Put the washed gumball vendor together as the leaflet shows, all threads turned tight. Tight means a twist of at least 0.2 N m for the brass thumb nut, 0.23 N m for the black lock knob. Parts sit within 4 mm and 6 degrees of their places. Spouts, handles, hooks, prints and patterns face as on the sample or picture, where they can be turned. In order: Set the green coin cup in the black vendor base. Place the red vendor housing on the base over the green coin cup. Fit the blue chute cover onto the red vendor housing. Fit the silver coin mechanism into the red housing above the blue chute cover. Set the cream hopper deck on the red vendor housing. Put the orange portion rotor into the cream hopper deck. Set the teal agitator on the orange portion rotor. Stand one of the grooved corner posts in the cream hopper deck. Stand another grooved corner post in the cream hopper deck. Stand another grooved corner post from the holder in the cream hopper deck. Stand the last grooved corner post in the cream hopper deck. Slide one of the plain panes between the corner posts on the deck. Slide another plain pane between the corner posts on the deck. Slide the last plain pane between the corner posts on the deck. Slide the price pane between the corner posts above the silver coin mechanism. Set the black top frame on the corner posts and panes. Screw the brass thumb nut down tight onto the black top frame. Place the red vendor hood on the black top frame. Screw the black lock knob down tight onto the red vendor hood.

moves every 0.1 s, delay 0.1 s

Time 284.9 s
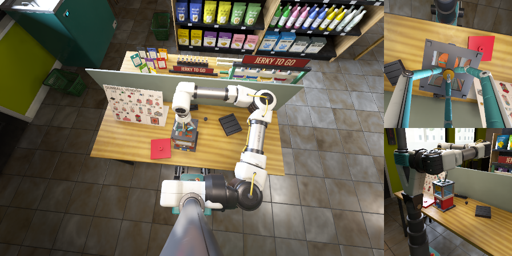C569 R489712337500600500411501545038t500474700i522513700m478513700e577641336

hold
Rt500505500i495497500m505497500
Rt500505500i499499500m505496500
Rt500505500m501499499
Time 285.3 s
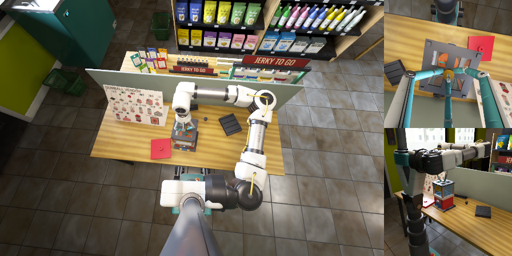C569 R489712337500600500411500545028t500480700i518510700m482511700e577641336

Rt500501500i499500499
Rt500504498i492496497m508496497
Rt500506498i489494497m511494497
R498499499500512500500t500505499i492495498m509495498
R499499498500533500500t500504499
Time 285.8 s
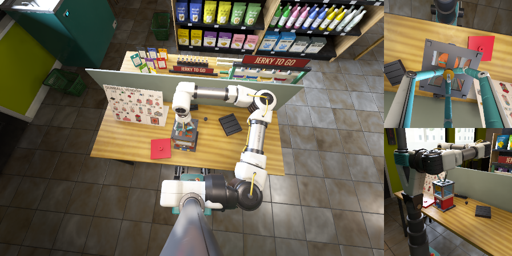C569 R489712337500600500411500545026t500482699i517510700m483510700e577641336

R499499498501552500500e503492498
R499499498501562500500
R499499499500565500500
R498499499500565500500t500506498i490496497e501491498
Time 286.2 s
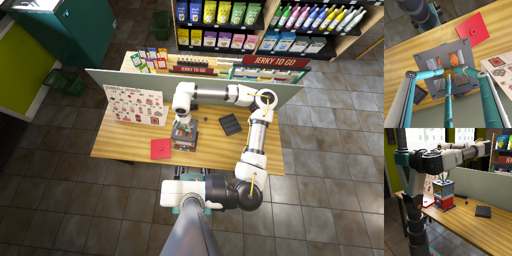C569 R489712337500600500455500589026t500482700i518509700m484510700e578639336

R498499499500565500500i489496497m509495497
R498499499500565500500t500507498m510494497
R499499499500565500500t500505499i492497498m507496498
R499499500500565500500t500506498i491496497m508496497e503490497
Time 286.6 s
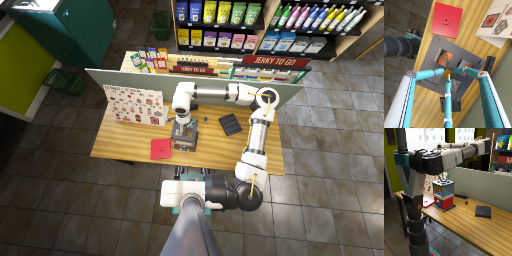C569 R489712337500600500524500597025t500482699i517510700m484509700e577635335

R499499500501565500500t500505499i492497498
R499499500501565499500m507497498
R499498500501565500500t500506498i491497498m508496498
R499499500500565500500t500507497i491497497m509496497e502490497
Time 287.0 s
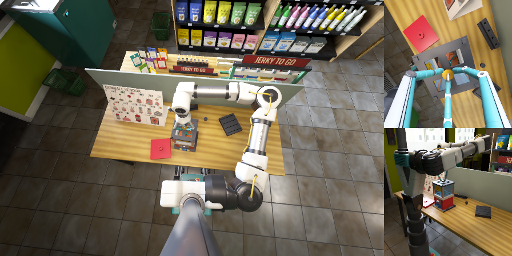C569 R489712337500600500591500541026t500481700i517509700m483509700e577631334

R499499499500565500500t500508498i490496497m511495497
R500499499500565500500
R500499499500565500500e500485495
R500498500500565500500
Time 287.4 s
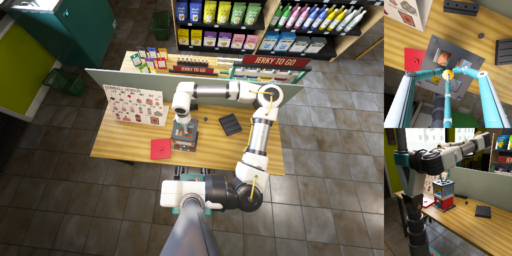C569 R489712336500600500593500462025t500481699i517510700m483509700e577627333

R500498499500565499500
R500499499500565499500
R500499499500565499500
R500499499501565500500
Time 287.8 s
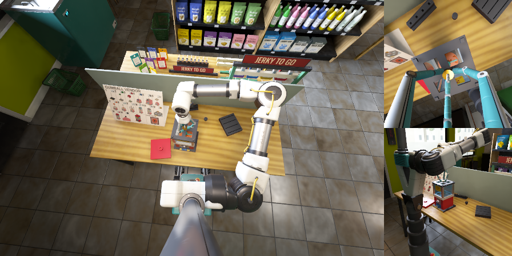C569 R489712336500600500536500407025t500482700i517510700m483509700e576622332

R500499499501565500500e498483494
R500499499500564500500
R500498498500564500500i491494497m512496496
R500498498500565500500
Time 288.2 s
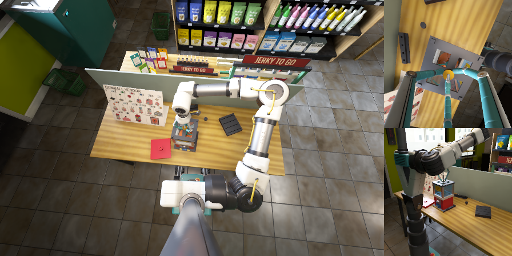C569 R489712337500600500467500406025t500482699i516510700m483509700e575616330

R499499498500565500500
R499498498500565500500e493480492
R499498498500553500500
R499498498500531500500
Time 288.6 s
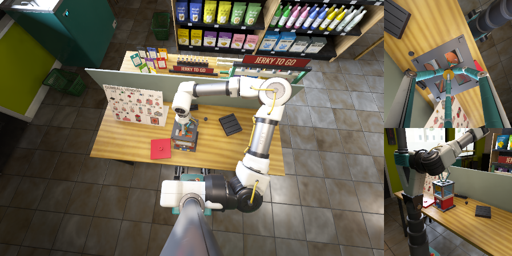C569 R489712337500600500406500467025t500482699i517510700m484510700e573610327

R499499498499512500500t500505498i491496497m509495497
R499498498499503500500i492497497m508496497
Ri491496497m509495497
Rt500506498i490495496m511494496
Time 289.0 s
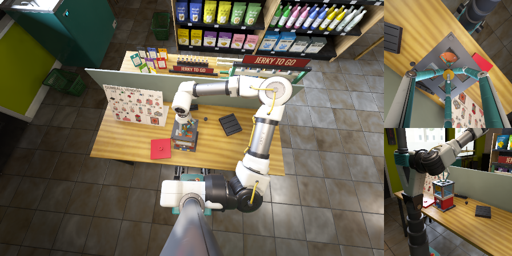C569 R489712337500600500401500485026t500482699i517510700m483510700e572608326

Rt500503499i495497498m506497498
Rt500501500i501500500m500501500
R499499498t500499500m499501500
Rt500498500i502501500m499501500
R498499499t500498500i502501500m499501500
Rt500497500i503502500m498501500
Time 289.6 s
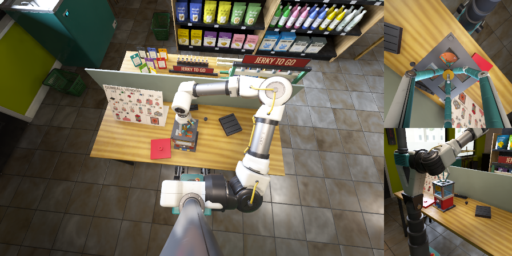C569 R489712336500600500401500485029t500480699i518511700m481511700e572608326

Rt500495500i503502500m496502499
Rm497501499
hold
hold
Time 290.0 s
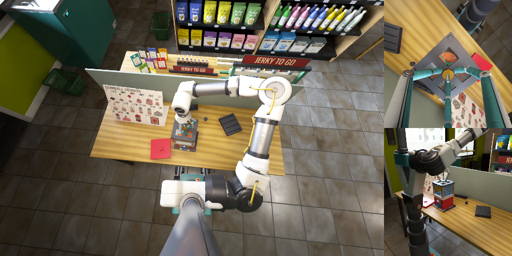C569 R489712337500600500401500485038t500475699i522513700m478513700e571608327

hold
R499500499
R499500499500488500500
R499500499500466500500
R499499499500448500500
R499499499501438500500
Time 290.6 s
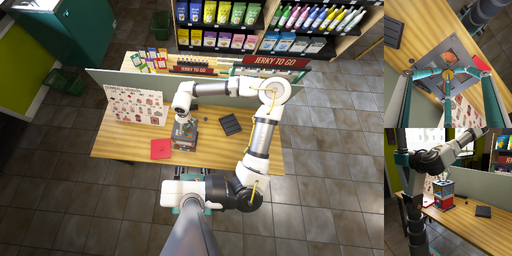C569 R489712337500600500405500470038t500475699i522513700m478513699e572609328

R499499499501436500500
R499499498500435500500e506518506
R499499499500435499500
R499500499500435500500
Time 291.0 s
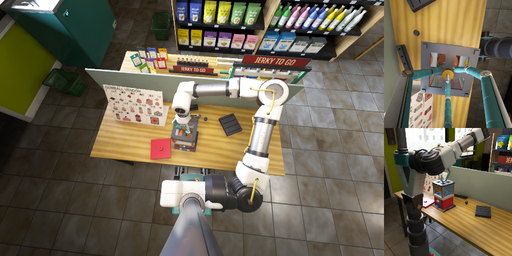C569 R489712337500600500454500411038t500475699i522513700m478513699e575616330

R499499499500435500500
R499499499500435500500e505514504
R499499499500435500500
R499499499501435500500
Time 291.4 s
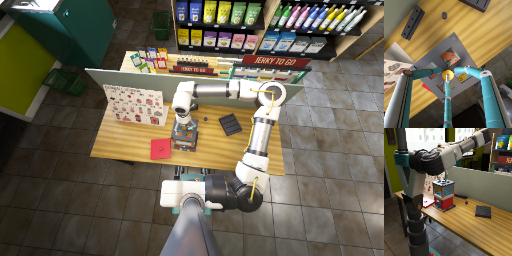C569 R489712337500600500523500403038t500475699i522513700m478513699e576622332

R498500498500435500500
R499500498500435500500
R499499499500436500500e503511502
R499499499500436500500
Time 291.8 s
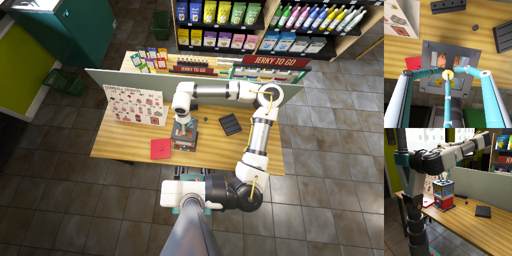C569 R489712336500600500591500459038t500475699i522513700m478513699e576627333

R499499499500435500500
R499499499500435500500
R499499500500435500500
R499499499500435500500e502511502
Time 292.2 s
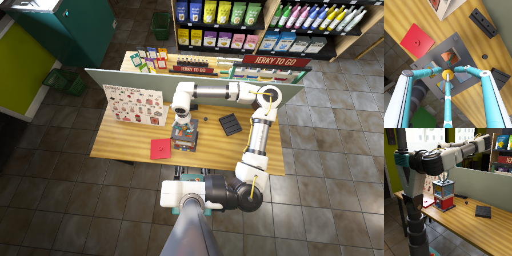C569 R489712336500600500593500537038t500475699i522513700m478513699e577631334

R499499499500435500500
R499499499500435500500
R499500498500435500500e502509501
R498499499500435500500
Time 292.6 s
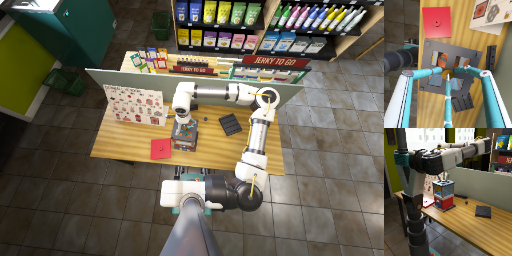C569 R489712337500600500537500593038t500475699i522513700m478513699e577635335

R498500499500435500500
R499499499500435500500
R499499499500435500500
R499499499500435500500e502506501
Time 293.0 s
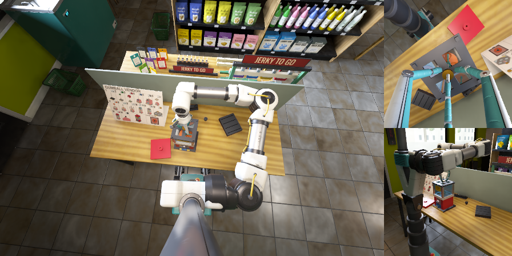C569 R489712337500600500458500591038t500475699i522513700m478513699e578638336

R499499499500447500500
R499499499500469500500
hold
hold
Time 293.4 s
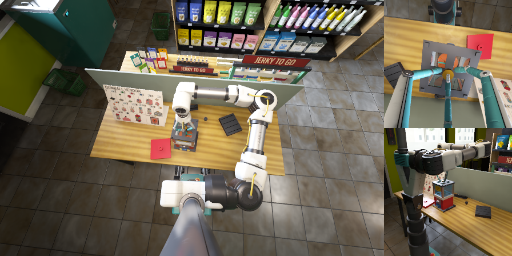C569 R489712337500600500412500547038t500475699i522513700m478513699e578640336

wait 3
R499500499
hold
hold
Rt500505500i495497500m504498500
hold
